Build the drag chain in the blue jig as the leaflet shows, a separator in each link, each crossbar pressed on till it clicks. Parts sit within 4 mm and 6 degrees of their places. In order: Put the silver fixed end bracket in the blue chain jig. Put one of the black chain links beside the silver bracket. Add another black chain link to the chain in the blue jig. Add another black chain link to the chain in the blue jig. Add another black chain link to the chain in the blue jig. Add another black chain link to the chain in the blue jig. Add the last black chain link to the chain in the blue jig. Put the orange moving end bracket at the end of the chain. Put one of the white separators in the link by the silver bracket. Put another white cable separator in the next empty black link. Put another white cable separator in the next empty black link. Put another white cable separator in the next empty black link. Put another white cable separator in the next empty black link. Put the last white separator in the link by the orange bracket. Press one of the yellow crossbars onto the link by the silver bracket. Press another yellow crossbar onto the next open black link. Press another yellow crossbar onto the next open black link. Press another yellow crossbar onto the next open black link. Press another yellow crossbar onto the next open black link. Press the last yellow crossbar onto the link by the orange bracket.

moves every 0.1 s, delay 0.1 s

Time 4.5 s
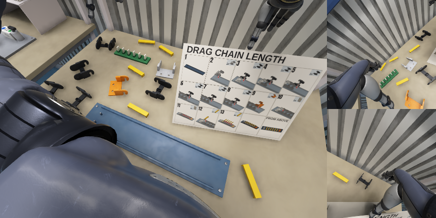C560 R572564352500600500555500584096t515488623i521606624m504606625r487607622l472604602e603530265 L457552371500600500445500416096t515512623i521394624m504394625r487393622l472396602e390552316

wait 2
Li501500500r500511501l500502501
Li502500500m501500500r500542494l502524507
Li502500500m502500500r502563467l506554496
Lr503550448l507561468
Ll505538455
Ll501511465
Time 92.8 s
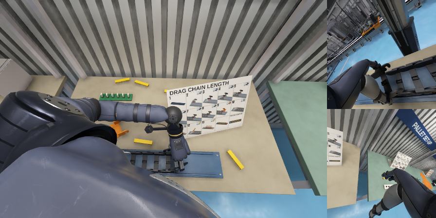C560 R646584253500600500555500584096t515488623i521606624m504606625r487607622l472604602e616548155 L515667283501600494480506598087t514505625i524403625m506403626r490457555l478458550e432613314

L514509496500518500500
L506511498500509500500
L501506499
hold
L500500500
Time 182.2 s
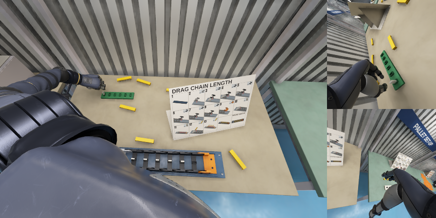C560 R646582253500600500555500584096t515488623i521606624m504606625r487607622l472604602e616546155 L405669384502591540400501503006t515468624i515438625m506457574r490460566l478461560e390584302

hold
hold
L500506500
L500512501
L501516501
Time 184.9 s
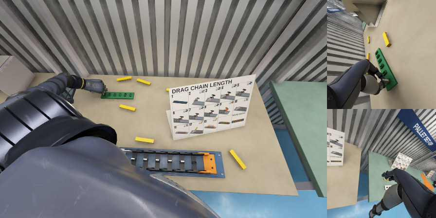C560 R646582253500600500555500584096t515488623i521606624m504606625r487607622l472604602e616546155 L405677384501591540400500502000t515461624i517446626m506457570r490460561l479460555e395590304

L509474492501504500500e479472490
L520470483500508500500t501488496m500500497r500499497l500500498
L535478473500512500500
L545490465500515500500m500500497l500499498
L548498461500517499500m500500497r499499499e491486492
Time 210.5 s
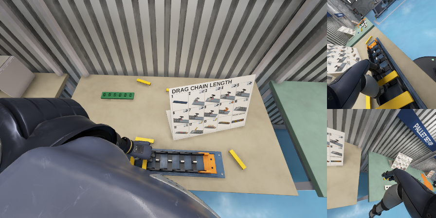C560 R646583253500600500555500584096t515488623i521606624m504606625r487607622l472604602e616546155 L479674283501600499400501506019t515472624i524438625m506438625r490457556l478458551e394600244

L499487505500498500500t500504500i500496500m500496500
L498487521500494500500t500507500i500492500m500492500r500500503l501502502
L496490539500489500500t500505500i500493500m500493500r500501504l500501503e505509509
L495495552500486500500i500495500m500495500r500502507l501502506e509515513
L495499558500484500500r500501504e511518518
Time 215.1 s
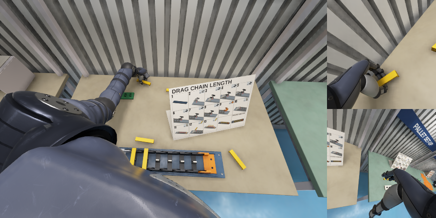C560 R646583253500600500555500584096t515488623i521606624m504606625r487607622l472604602e616546155 L466684413500600500463500407019t515471624i524437625m506436625r490460566l479461559e443614316

Lt500501500i500504500m500502500
Lt501495498i499502499m500502499
Lt501487497i499504499m500504498r500500497l500500498
Lt502481495i498505498m499506497
Lt502484495i499507498m499507497r500500497l501500497
L500498500t501484495i499509497m499509497r500500497
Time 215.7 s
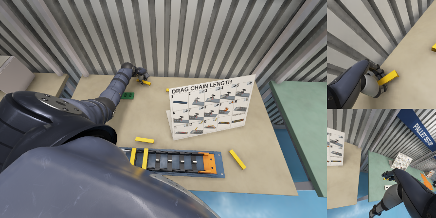C560 R646583253500600500555500584096t515488623i521606624m504606625r487607622l472604602e616546155 L466684413500600500463500407015t515468624i523438625m506438625r490460563l479461557e443614316

L500493499l501499498
L500487498r500500497l500500498
L502478491500503500500l500500498
L504468478500507500500r500499497l500500498
L507468462500510499500
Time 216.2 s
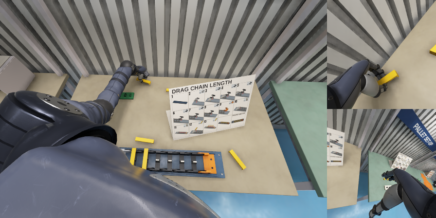C560 R646583253500600500555500584096t515488623i521606624m504606625r487607622l472604602e616546155 L467676410500600500460500408015t515468624i524438625m506438625r490460560l479460554e437617310

L511478448500514499500r500499498l500499498
L513488440499516500500
L513495437499517500500
L513499437499517500500r500499499l500499499
L513500437499517499500
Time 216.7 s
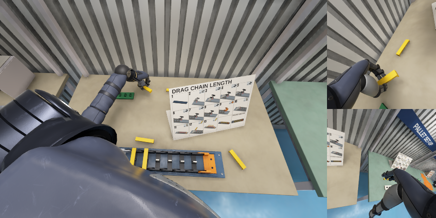C560 R646583253500600500555500584096t515488623i521606624m504606625r487607622l472604602e616546155 L473668380500600501437500422015t515468624i524438625m506438625r490459557l478459552e422621288

L514500438499518499500e480499463
L514500437499518500500m500509496r500499499
L514500437499517500500
L513500437499517500500
L513500438499517499500
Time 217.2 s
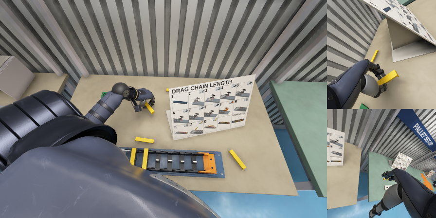C560 R646583253500600500555500584096t515488623i521606624m504606625r487607622l472604602e616546155 L479667350500600501417500444015t515468624i524438625m506438625r490458556l478458551e414620273

L513500438499518499500
L513499438499518500500e487489474
L513499438500517500500
L514500438500516500500
L513499438499517500500
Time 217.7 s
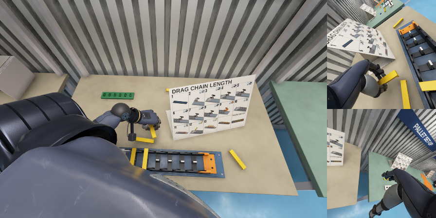C560 R646583253500600500555500584096t515488623i521606624m504606625r487607622l472604602e616546155 L486667316500600501404500473015t515468624i524438625m506438625r490458556l478458551e405614257

L512499440499517500500
L511500445499515500500
L509504457499511499500e500496485
L506510475499507499500e502499490
L503511488e502501497
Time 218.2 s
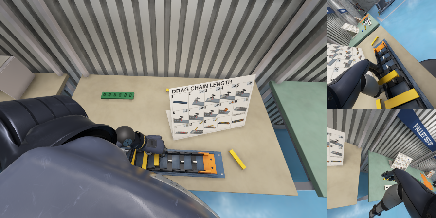C560 R646583253500600500555500584096t515488623i521606624m504606625r487607622l472604602e616546155 L493667285500600500400500501015t515468624i524438625m506438625r490458556l478458551e402609247

L501506497500501500500e501500500
hold
hold
hold
L500504500499501499500
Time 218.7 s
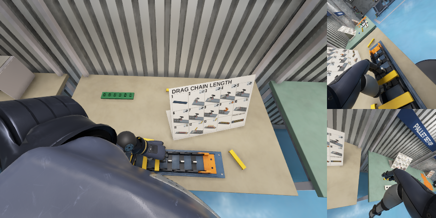C560 R646583253500600500555500584096t515488623i521606624m504606625r487607622l472604602e616546155 L493670282500600500400500504015t515468624i524438625m506438625r490458556l478458551e402609246

L500507501499502499500
L501508501500502499500
L500508500
L500507500
L500505500
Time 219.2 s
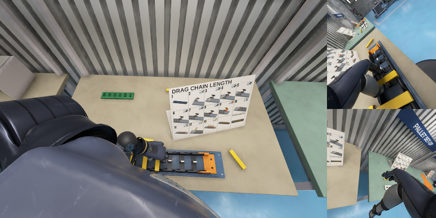C560 R646583253500600500555500584096t515488623i521606624m504606625r487607622l472604602e616546155 L494674282501600499400501506015t515468624i524438625m506438625r490458556l478458551e402609248

L500505500
L500505500
hold
L500504500
hold
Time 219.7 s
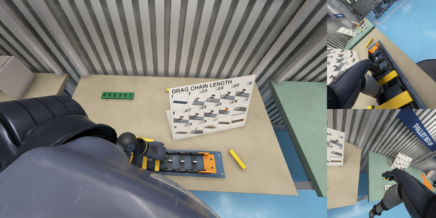C560 R646583253500600500555500584096t515488623i521606624m504606625r487607622l472604602e616546155 L494675283502600500400502506015t515469624i524439625m506439625r490458556l478458551e403610249

hold
L500502500t500488497i499506499m500506498
L500500500t500496499i500502499m500502499
L500499500500500500500t500501500i500499500m500499500
L500498500t500502500i500498500m500498500
L499492500500501500500t500503500i500497500m500497500
L498487502500504500500t500504500i500496500m500496500
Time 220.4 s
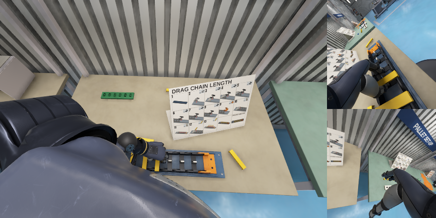C560 R646583253500600500555500584096t515488623i521606624m504606625r487607622l472604602e616546155 L494674282502600500400502507019t515472624i524437625m506437625r490458556l478458551e402609249

L495487508500513500500t500506500i500492500m500492500r500500503l501502502
L491490515500524500500t500505500m500493500r500501504l501503503e488497553
L488495519500532500500i500495500r500502507l500502505e491495565
L486499522500535500500r500500504e497494566
L485500523500536501500r500500504l500500503e504494559
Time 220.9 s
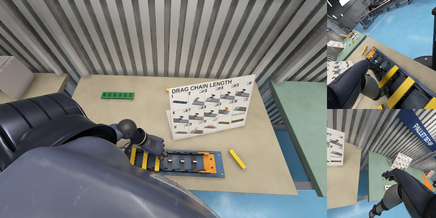C560 R646583253500600500555500584096t515488623i521606624m504606625r487607622l472604602e616546155 L490669288501600500408501538034t515478624i524429625m507429625r490459560l479461554e398608269

L486500521499537501500e510496550
L486500520499537500500l501500502e514498543
L486500521500537500500r500500502e516500537
L486500521500536501500m500499500r500501501l500500502
L486500521500536501500r500501501
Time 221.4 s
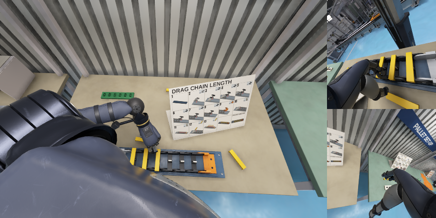C560 R646583253500600500555500584096t515488623i521606624m504606625r487607622l472604602e616546155 L482669299501600500453501588035t515478624i524428625m507429625r490459565l479461558e403606295

L487501520500534500500l500500501
L489502517500529500500
L492506512500522501500
L495509508500515501500
L497506504501507500500
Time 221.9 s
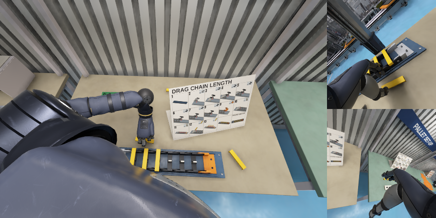C560 R646583253500600500555500584096t515488623i521606624m504606625r487607622l472604602e616546155 L476671309500600499511501599035t515478624i524428625m507428625r490460566l479461560e412606308

L499502501501502500500
hold
hold
L500508499
L500516498
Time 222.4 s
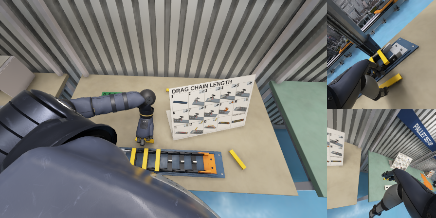C560 R646583253500600500555500584096t515488623i521606624m504606625r487607622l472604602e616546155 L475672310500600500515500599035t515478624i524428625m507428625r490460566l479461560e412606308

L499521497
L499522497
L500519499
L500513500
L500507500
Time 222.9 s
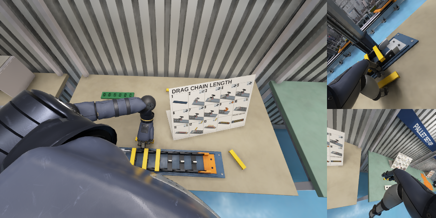C560 R646583253500600500555500584096t515488623i521606624m504606625r487607622l472604602e616546155 L475682309500600500515500599035t515478624i524428625m507428625r490460566l479461560e415609306

hold
Lm499500501
hold
Lt500496500i500504500m500504500
Lt500495500m500506500
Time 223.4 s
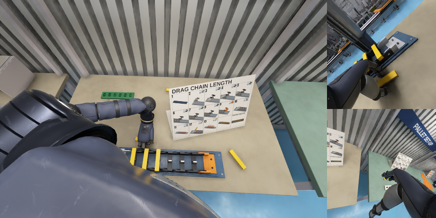C560 R646583253500600500555500584096t515488623i521606624m504606625r487607622l472604602e616546155 L475684309500600500515500599035t515478624i524428625m506427626r490460566l479461560e415610306

Lt500495500i500504500m500506500
Lt500496500i500504500m500505500
Lt500496500i500504500m500506500
Lt500496500i500504500m500506500
Lt500496500i500504500m500506500
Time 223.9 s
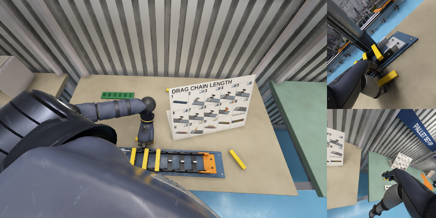C560 R646583253500600500555500584096t515488623i521606624m504606625r487607622l472604602e616546155 L475684309500600500515500599021t515472624i524435625m506436626r490460566l479461560e415610306

Lt500501500i500504500m500501499
Li500505500
L500500500t500495499i499501500m500503499
Lt501487497i499502499m500507498r500500499l500500499
Lt502481495i499504498m500509497r500500497l501500497
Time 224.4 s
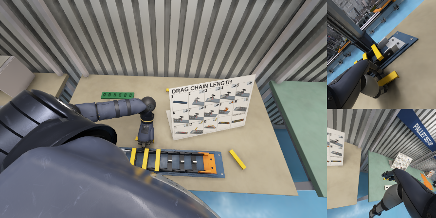C560 R646583253500600500555500584096t515488623i521606624m504606625r487607622l472604602e616546155 L475684309500600500515500599018t515472625i524439626m506439625r490460566l479461560e415610306

Lt502481494i499507497m499510496
L500499500i499508497r500500497l501499497
L500497500r500500497l501500497
L500491500500499500500l500500498
L502483498500496500500r500500497l500500498
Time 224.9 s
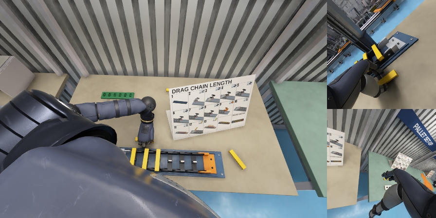C560 R646583253500600500555500584096t515488623i521606624m504606625r487607622l472604602e616546155 L475683309500600500515500599015t515469624i524439625m506440626r491460561l479461555e415609306

L509473492500488500500
L516466487500478500500r499499497l500499498e488497490
L521472482500469500500
L525483479500464500500
L527491478499462499500t501483495r500499499l500499499
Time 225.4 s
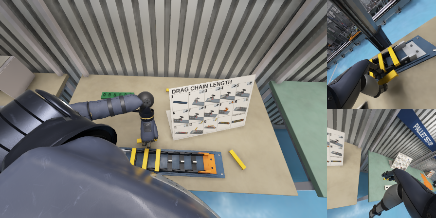C560 R646583253500600500555500584096t515488623i521606624m504606625r487607622l472604602e616546155 L483669303499600501477499597015t515469624i524439625m506440626r490459558l479460552e409608300

L526496478500461499500
L526498478500461500500e493510463
L527498478500462500500m500510495r500499499l500499499e497513456
L527499478500462500500e501514450
L526499478501462499500e506514442
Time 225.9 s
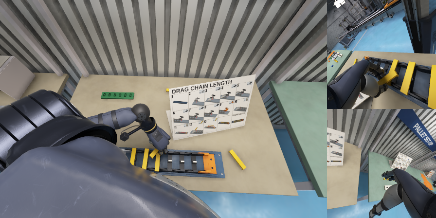C560 R646583253500600500555500584096t515488623i521606624m504606625r487607622l472604602e616546155 L496667292499600500423500564015t515469624i524439625m506440626r490458557l478459551e406613284

L525499479501465499500e512514436
L522500482501469500500
L515506487501478500500
L508512493501488500500
L503510498
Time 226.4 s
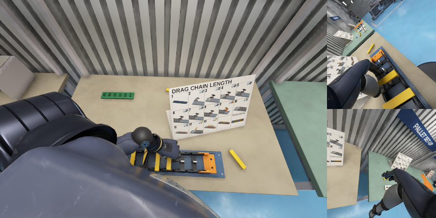C560 R646583253500600500555500584096t515488623i521606624m504606625r487607622l472604602e616546155 L508667282500600500400500509015t515469625i524439625m506440625r490458556l478458551e412618255

hold
hold
hold
L501501499499502500500
L501502500499504500500
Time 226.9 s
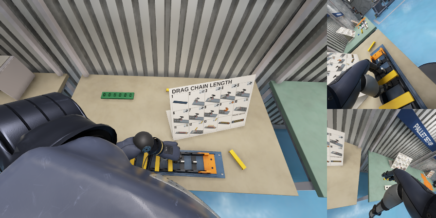C560 R646583253500600500555500584096t515488623i521606624m504606625r487607622l472604602e616546155 L509670281500600500400500505015t515469625i524439625m506440625r490458556l478458551e414618251

L501504501
L500507501500502500500
L500508500
L500507500t500482494i499506498r500499500
L500506499
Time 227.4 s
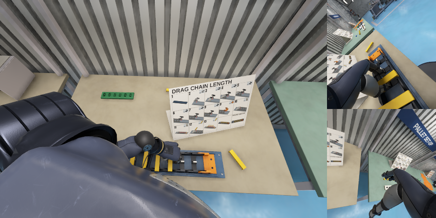C560 R646583253500600500555500584096t515488623i521606624m504606625r487607622l472604602e616546155 L509673282500600499400500510015t515469625i524439625m506440625r490458556l478458551e414619255

L500505500
L500505500
L500505500
hold
hold
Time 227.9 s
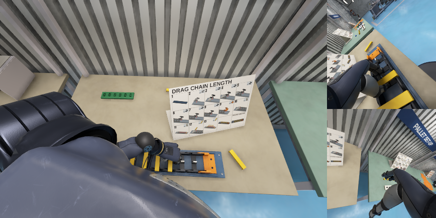C560 R646583253500600500555500584096t515488623i521606624m504606625r487607622l472604602e616546155 L509675282500600499400500510015t515470624i524439625m506440625r490457556l478458551e414619255

hold
L500501500t500486496i499504499m500507497
L500499500t500495499i500501500m500503499
L500498500t500501500i500499500m500499500
L500497500t500502500i500498500m500498500
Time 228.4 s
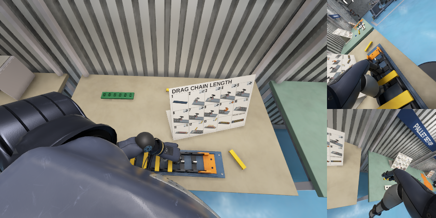C560 R646583253500600500555500584096t515488623i521606624m504606625r487607622l472604602e616546155 L509675282500600499400500510016t515470625i524439625m507440625r490457556l478458551e414619255

L499492501t500503500i500497500m500497500
L497486504t500504500i500496500m500496500
L490482515t500507500i500493500m500491500r500502503l500502504
L482481529t500505500i500493500m500492500r500503504l500501503e486493520
L475483540r500502506l501502505e482489527
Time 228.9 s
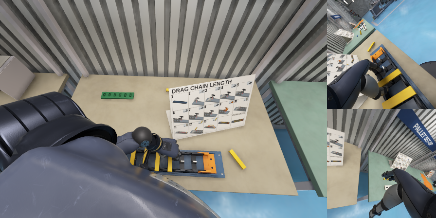C560 R646583253500600500555500584096t515488623i521606624m504606625r487607622l472604602e616546155 L505667288500600500400500510032t515478625i524431625m506430625r490459559l478460554e410617260

L472485547l501500503e479486533
L470486549l500500503
L470486548r500500502l500500502
L470485548r500500502
L470485548r500500502l500500501e486481525
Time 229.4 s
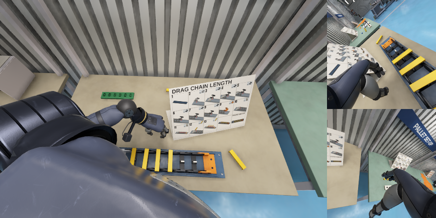C560 R646583253500600500555500584096t515488623i521606624m504606625r487607622l472604602e616546155 L489659314500600499400500510035t514479625i524429625m506428625r490460564l478460558e398607278

L473487544r500500502l500500501
L476489538
L482491529l501501501
L488494519
L494497510
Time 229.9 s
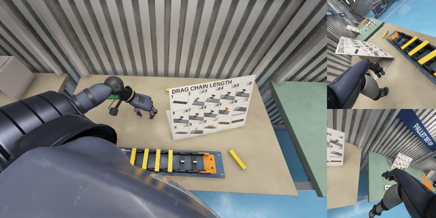C560 R646583253500600500555500584096t515488623i521606624m504606625r487607622l472604602e616546155 L478654331500600499400500510035t514479625i524429625m506428625r490460566l479461559e395601286

hold
hold
hold
R500502500e500503500 L500503499e500504498
R500509500e500510500 L500509500e500511498
R500517500e500517500 L500517500e500517499
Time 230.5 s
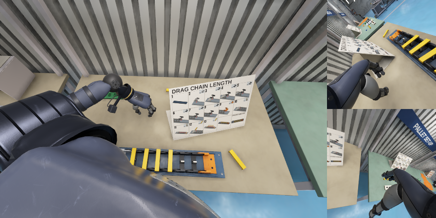C560 R646583253500600500555500584096t515488623i521606624m504606625r487607622l472604602e616546155 L477654333500600499400500510035t514479625i524429625m506428625r490460566l479461559e395601287

R500522500e500520500 L500523500e500520499
R500523500e500519499 L500524500e500521499
R500521500e500519500 L500521500e500520499
R500514500e501519501 L500514500e499517500
Re501512501 Le498509501
